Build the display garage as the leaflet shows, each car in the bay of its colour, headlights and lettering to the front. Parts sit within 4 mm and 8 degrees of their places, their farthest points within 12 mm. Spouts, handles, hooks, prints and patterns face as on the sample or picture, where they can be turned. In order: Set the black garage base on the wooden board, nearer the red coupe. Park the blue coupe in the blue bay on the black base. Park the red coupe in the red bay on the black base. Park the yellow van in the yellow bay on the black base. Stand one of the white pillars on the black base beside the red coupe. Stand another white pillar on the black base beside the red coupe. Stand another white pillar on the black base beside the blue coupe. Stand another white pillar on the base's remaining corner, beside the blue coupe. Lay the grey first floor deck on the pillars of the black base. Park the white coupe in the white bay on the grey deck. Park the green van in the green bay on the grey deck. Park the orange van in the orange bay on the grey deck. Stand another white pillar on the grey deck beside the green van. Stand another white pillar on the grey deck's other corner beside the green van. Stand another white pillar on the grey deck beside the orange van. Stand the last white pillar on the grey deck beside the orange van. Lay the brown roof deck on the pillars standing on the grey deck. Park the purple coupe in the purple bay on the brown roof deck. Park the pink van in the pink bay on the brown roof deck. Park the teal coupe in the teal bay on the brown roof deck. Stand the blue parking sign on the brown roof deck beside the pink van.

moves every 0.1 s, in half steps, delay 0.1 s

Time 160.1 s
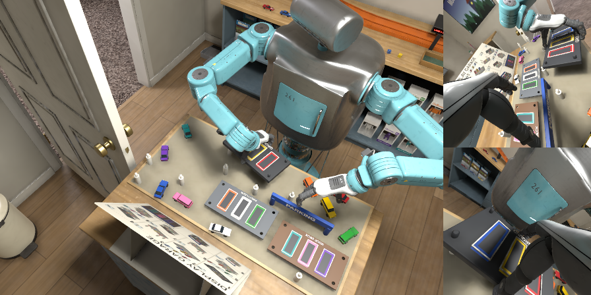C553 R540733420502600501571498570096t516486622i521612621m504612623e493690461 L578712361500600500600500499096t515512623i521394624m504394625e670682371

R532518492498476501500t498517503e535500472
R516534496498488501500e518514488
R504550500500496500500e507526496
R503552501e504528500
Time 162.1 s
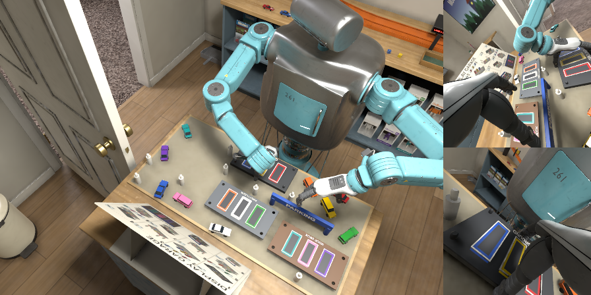C553 R547753418499600503555499584096t515484621i522611621m505610623e503698454 L578712361500600500600500499096t515512623i521394624m504394625e670682371

hold
R500498500t500510503i499493503m500496501
Rt499500500i500499500m500499500
Rt499499499i500500499m500501499
Rt499499499i500501499m500501499
Rt499498499i500502499m500502499
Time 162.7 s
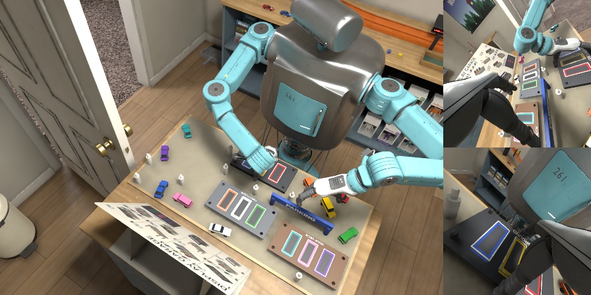C553 R547754418499600503555498584096t515483620i521612621m504612623e503698454 L578712361500600500600500499096t515512623i521394624m504394625e670682371

Rt500497498i500503498m500503498
Rt500493495i500506496m500507495
Rt500494496i500504497
Rt498496497
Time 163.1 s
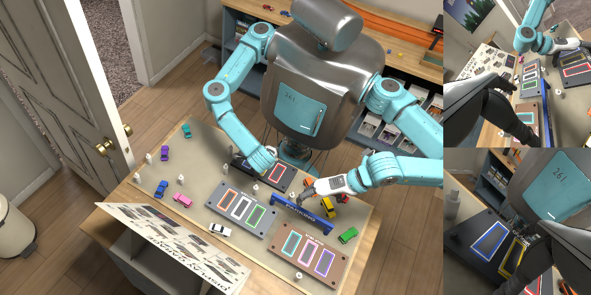C553 R548753418499600503555499584096t515479618i522615618m504615620e503698454 L578712361500600500600500499096t515512623i521394624m504394625e670682371

Rt500499499m500501499
R500494500
R500486500
R500476500
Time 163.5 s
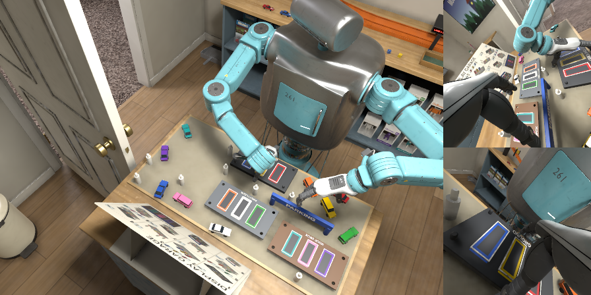C553 R547753418499600503555499584096t514475615i522618617m504619617e503698454 L578712361500600500600500499096t515512623i521394624m504394625e670682371

R501470502
R501476502497500499500
R500486500495500496500
R500494500e489492506
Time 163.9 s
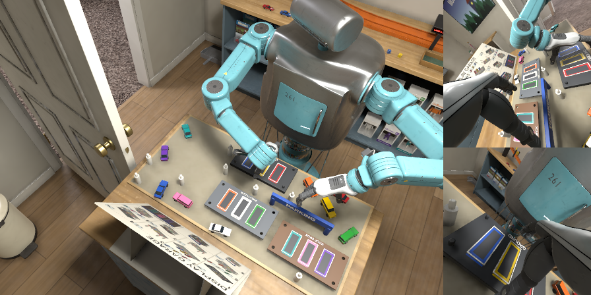C553 R548748418499600502555499584096t515475615i522618617m504619617e502695454 L578712361500600500600500499096t515512623i521394624m504394625e670682371

hold
hold
R500500500500500500500
hold
R496496500500504500500t501502502i500497502m500496503
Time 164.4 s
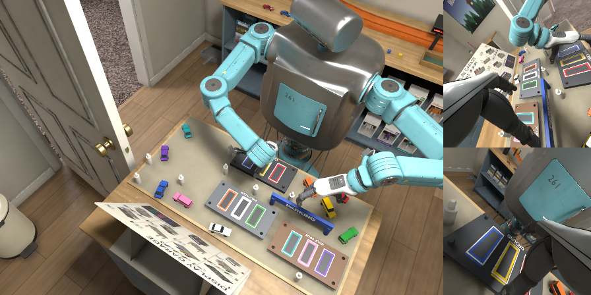C553 R548747418500600500555500584096t515475615i522618617m504619617e501694455 L578712361500600500600500499096t515512623i521394624m504394625e670683371

R487486498500512500500t501510506i500491506m500491506
R474472494500522500500t500511507i500489507m500488507
R455454488500540500500t500509505i500489506m500488505
R439448483500554500500t500506503i500487504m500488503
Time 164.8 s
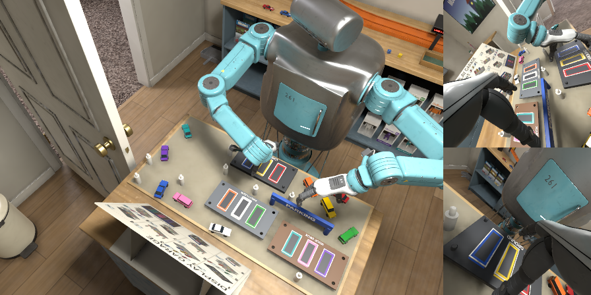C553 R545744418500600500562500579096t515482620i522611622m504611623e498693456 L578712361500600500600500499096t515512623i521394624m504394625e670683371

R426460481500564500500t500509502i500489502m500489501e448478546
R422476481500568500500t500511502m500494500e449484552
R421490479500570500500t500507501i500499500m499500500e452490555
R421498479500570500500t500504501i500495500m500496500
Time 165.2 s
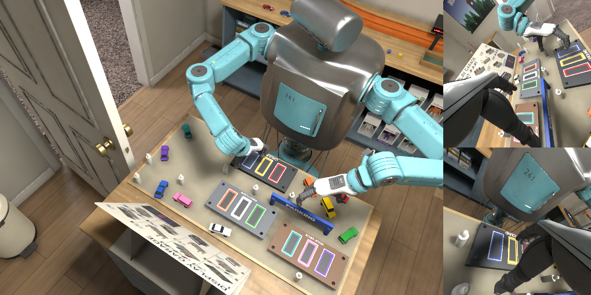C553 R530735414500600500589500545089t515493624i521597625m504598625e488689466 L578712361500600500600500499096t515512623i521394624m504394625e670683371

R421500479500570500500t500499500i500499500m500499500
R421500479500570500500t500504500i500498500
R422502481500570500500t500499500i500502500m499500500
R423500480500570500500t500502500i500499500m500498500e474494548
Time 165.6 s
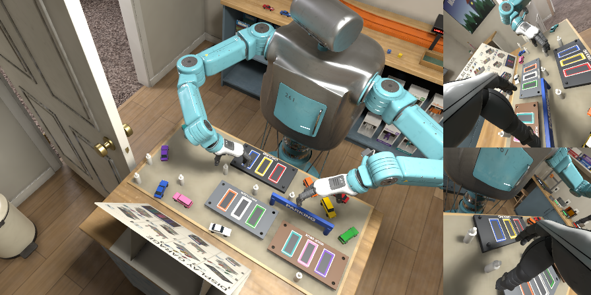C553 R512735409500600500599500488082t515498625i521595626m504597625e479689479 L578712361500600500600500499096t515512623i521394624m504394625e670683371

R421500479500570500500t500500499i500501500m500499500e478490544
R421500479500570500500t500501500e481490542
R422500481498568501500
R422500481498568501500
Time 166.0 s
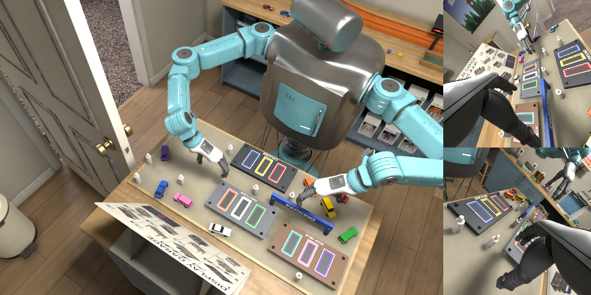C553 R497735405501600500584499446082t515498624i521595626m504595625e475688486 L578712361500600500600500499096t515512623i521394624m504394625e670682371

R421500479500570500500
R422500478500570500500
R422500478501570502500e495480516
R422502481501570502500e497478506
